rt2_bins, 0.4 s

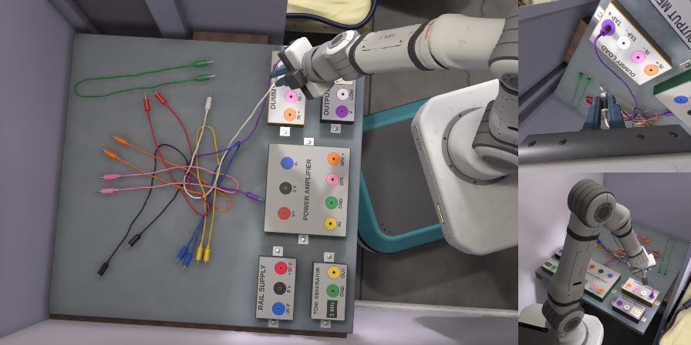R 432 -248 162, 51 -19 -84, -33 86 -39, 11. Base. Camera 551 51 1427, -2 -9 -100, -96 27 -1

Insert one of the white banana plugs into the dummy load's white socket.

0 94 121 101 195 100 91 255 128 128 128
